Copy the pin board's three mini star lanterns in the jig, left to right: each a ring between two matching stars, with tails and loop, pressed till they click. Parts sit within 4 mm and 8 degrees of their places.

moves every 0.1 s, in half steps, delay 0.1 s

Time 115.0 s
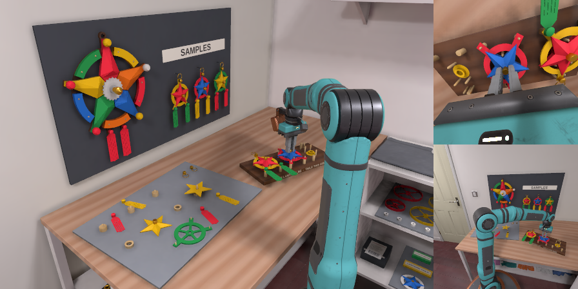C526 R575664564499600500413500450013

R501528498
R501536498
R501538498
hold
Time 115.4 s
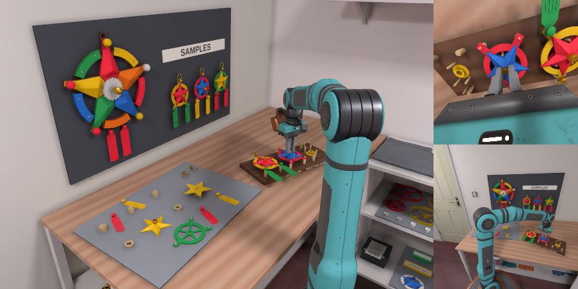C526 R575664564499600501413500450013

hold
R499518497
R499502497
R500498496
R502498497498500499513
hold
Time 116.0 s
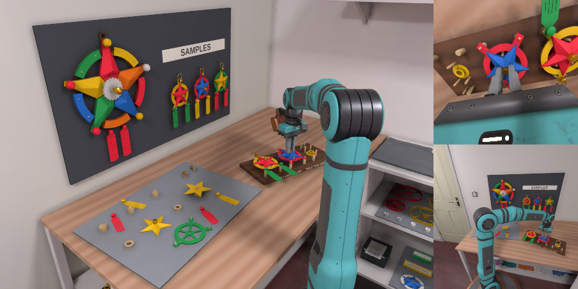C526 R575664564500600500413500450016

R501498498500500500500
R499496497
hold
hold
R495480493
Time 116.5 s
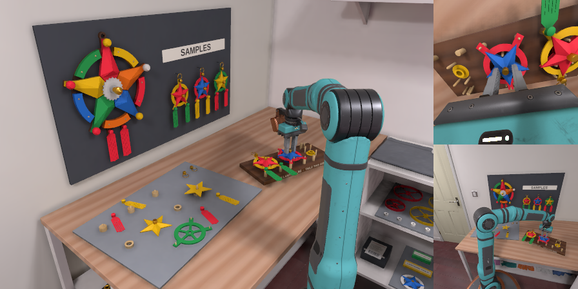C526 R575664564500600500413500450026

R486466485
R459462463500498500500
R432472442500496500500
R410482424500490500500
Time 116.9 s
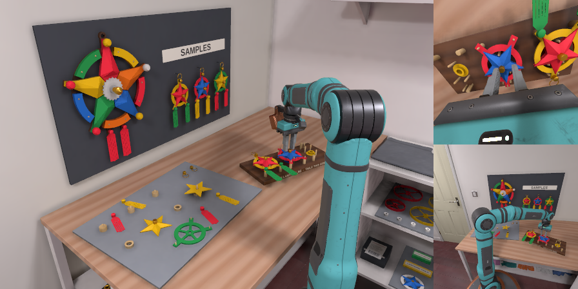C526 R571659560500600500414500449026

R400490418500484500500
R398496414499482502500
R398498414499480502500
R397498413499480502500
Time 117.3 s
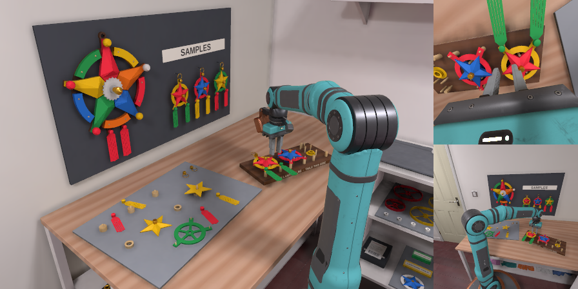C526 R550658543500600500420500440026

R397498414500480500500
R398498413499480502500
R397498415500480503500
R397498414500480503500
